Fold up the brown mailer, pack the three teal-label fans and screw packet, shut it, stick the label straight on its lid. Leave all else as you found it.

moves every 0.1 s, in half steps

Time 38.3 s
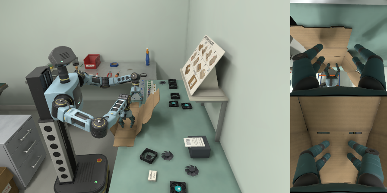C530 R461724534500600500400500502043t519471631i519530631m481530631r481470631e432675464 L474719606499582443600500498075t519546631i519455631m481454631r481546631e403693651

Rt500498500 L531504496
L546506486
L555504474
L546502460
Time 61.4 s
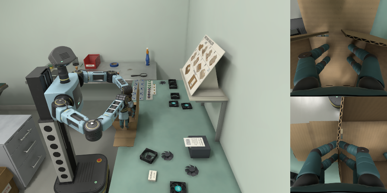C530 R459718522500600500504500600000t518493630i519506628m481507628r481493628e427670453 L463724566500600500600500496044t519530631i519470631m481470631r481530631e424670632

R501504502t500520490
R503512505 Lt500502500
R505522511499498503500
R508532516
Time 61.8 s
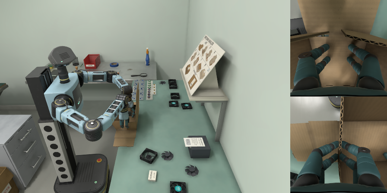C530 R459718522500600500504500600000t518496629i519509629m481507628r481493628e427670453 L463724566500600500600500496044t519531631i519470631m481470631r481531631e424670632

R510540519501500504500 Li500497501m500499500
R509544521499500506500
R506540520 Lt499500500
R502538521499500506500t501499500 Lr500497500
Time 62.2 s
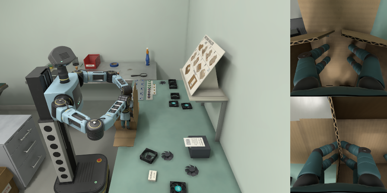C530 R461722525499600500504500600000t517497629i519510629m481506628r481493628e429672457 L463724566500600500600500496044t519531631i519470631m481470631r481531631e424670632

R499534517t502498500
R499530513t503498500 Li500496501
R496524508499498496500t504503498 Lm500499501r500497500
R493518504500498486500t504509496
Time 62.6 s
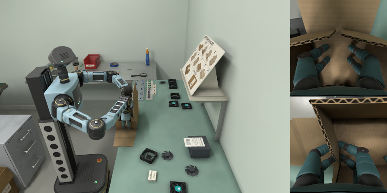C530 R461724527499600500504500600000t519490631i519504627m481506627r481492628e430672459 L463724566500600500600500496045t518530631i519470631m481470631r481530631e424670632

R492516503501498476500t502514495 Lt500500501r500497500
R491514504499500469500t502514495
R491514504498500472500 Li500497502
Lt501501501
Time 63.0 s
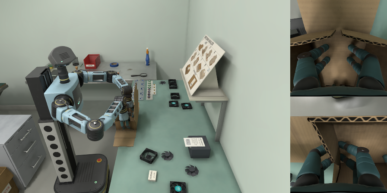C530 R461723527514599499504501600000t521491630i519506627m481506628r481491629e429672456 L463724566501600500600499496044t518530631i519470631m481470631r481530631e424670632

hold
R494516506502500496500 Lm500499502
Rm500487493
hold
Lt500505500i500493501m500495501r500502500
L497518502t500506500i500492501m500494501r500504501
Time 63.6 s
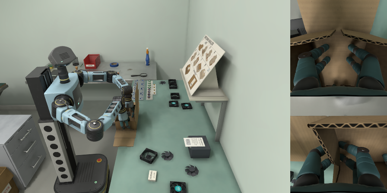C530 R461723527516599499504501600000t521491630i519506627m481505628r481491629e428672456 L463724566500600500600500495044t519530631i519470631m481470631r481529631e424670632

L497504502t500507500i500491501m500493501r500505501
L497478502i500490501m500492501r500506501
L495446503t501504501i500490501m500492501r500507501
L497404507t501500500i500496500m500496500
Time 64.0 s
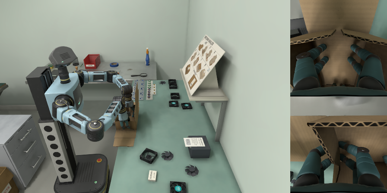C530 R461723527516599499503501600000t522491630i519506627m481506628r481491629e428672456 L463721566500600500600500496059t519537631i519462632m481464632r481534632e424669633

L497378517499498498500t500498500i500502500m500501500r500501500
L494382542492490503500i500505499m500503499
L490400571483478507500t499498500
L483434605471458510500
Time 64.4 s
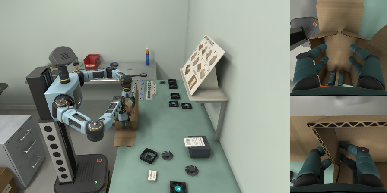C530 R461723527516599499503500600000t522492630i519506627m481506628r481491629e428672456 L462703571500600496600500501055t519535631i519465631m481465631r481535632e423662638

L475464626459440515500t500499500
L461490633454430521500
L447506631451424527500
L433516621450424530500
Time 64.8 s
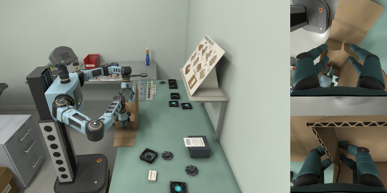C530 R461723527516599499503501600000t522491630i519506627m481506628r481491629e428672455 L457698590496596471593514534053t519534631i519466631m481466631r481535632e407665659

L428522609453422534500
L431532596453424538500
L439542581453426541500
L449552567453428545500
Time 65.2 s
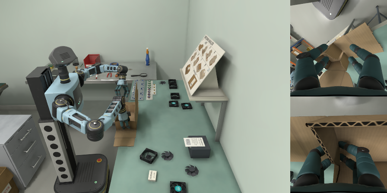C530 R461723527516599499503501600000t521491630i519506627m481506628r481491629e428672455 L446702606497583445567543561053t519534631i519466631m481466631r481535632e381666674

L458560559451430546500
L461562554451430546500
L464562550451430546500
L464562548450430545500
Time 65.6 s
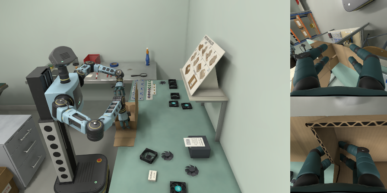C530 R461723527516599499503501600000t521491630i519506627m481506628r481491629e428672456 L439712614504565424526573563053t519534631i519466631m481466631r481535632e364662677

L466566544451434542500
L477586534450450530500
L487608520453468516500
L498622508460484505500
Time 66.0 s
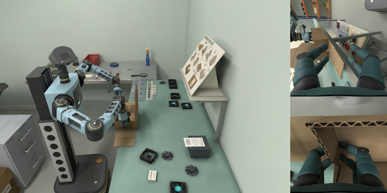C530 R461723527516599499503501600000t521491630i519506627m481506628r481491629e428672456 L435724620518543412494590543053t519534631i519466631m481466631r481535632e360662677

L507624500467494498500
L512610497476498497500
L520592494483498497500
L532564494e552558478
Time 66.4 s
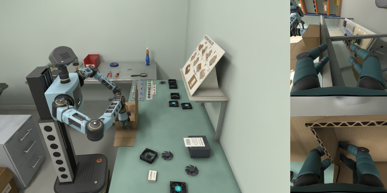C530 R461723527516599499503501600000t521491630i519506627m481506628r481491629e428672456 L437742620521527406494596527053t519534631i519466631m481466631r481535632e369675675

L542540491
L546506489504500499500
L542480487510502501500
L527450487521506503500
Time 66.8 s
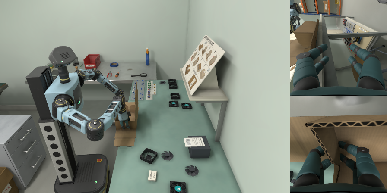C530 R461723527516599499503501600000t521491630i519506627m481506628r481491629e428672456 L444746618521527406494596527053t519534631i519466631m481466631r481535632e375680672

L515428486535512506500
L508410483549522506500
L507400481561530505500
L509398477568534505500
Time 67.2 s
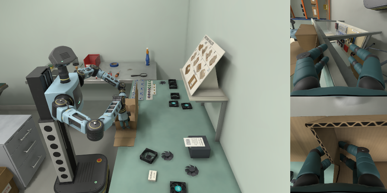C530 R461723527516599499503501600000t521491630i519506627m481506628r481491629e428672456 L446733615510549413495587549053t519534631i519466631m481466631r481535632e373671675

L514396474572534503500
L518398469572526500500
L524402463569518500500
L531408453565508498500
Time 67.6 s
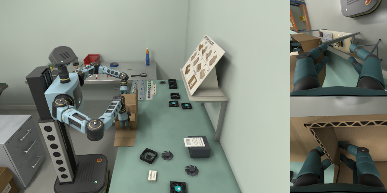C530 R461723527516599499503501600000t521491630i519506627m481505628r481491629e428672456 L448718611497579438504562578053t519534631i519466631m481466631r481535632e379665674

L540416445563504497500m500499500
L546426439559500495500
L550434434554496495500e620460435
L546446429550496496500
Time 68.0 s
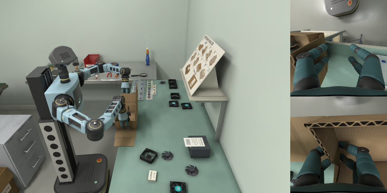C530 R461723527516599499503501600000t522491630i519506627m481505628r481491629e428672456 L455705603498595468506532594053t519534631i519466631m481466631r481535632e396661667

L538456423546494496500
L525470419537496497500
L515482414527498497500
L505494413516500499500
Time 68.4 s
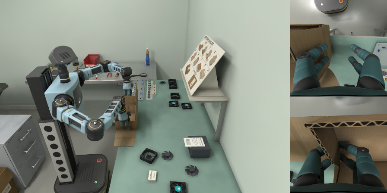C530 R461723527516599499503501600000t521491630i519506627m481505628r481491629e428672456 L460700590499599490504510599053t519534631i519466631m481466631r481535632e412655654

L499504415
L496518421
L494532430m500494501
L496550450502500499500i500495501
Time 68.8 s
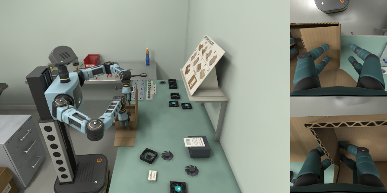C530 R461723527516599499503501600000t521491630i519506627m481505628r481491629e428672456 L460701577500600494504506600050t519534631i519469631m481469631r481535632e419655645

L497562473503500498500m500493501
L498564494506500498500i500498500
L499560506509500499500m500498500
L500550514509500499500m500501500
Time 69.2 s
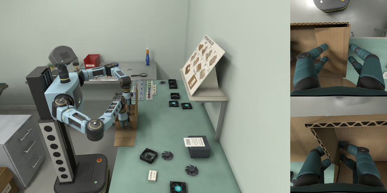C530 R461723527516599499503501600000t521491630i519506627m481505628r481491629e428672456 L460711574500600496504503600052t519534631i519466631m481463631r481535632e421658642

L500544522507500500500m500502500
L500532522
L500524519m500502500
hold
